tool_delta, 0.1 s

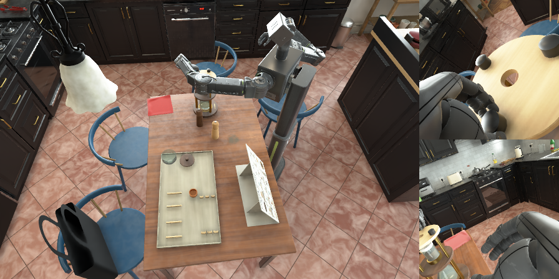R 378 1068 1621, -53 50 -68, -79 0 62, 27, tips 13 20 105, 18 59 106, 3 59 106, -11 60 102, -23 61 92. L -109 1168 1380, 0 100 -1, -66 -1 -75, 21, tips 13 -23 104, 20 -57 105, 5 -57 105, -8 -36 47, -18 -35 42. Base. Camera 1516, 0 81 58, 100 0 0

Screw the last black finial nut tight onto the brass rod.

R500500500500500500500t500500500r500499500l500500500 L500501501499500451503t500502500i500498500m500499500r500500500l501501501 B500500500
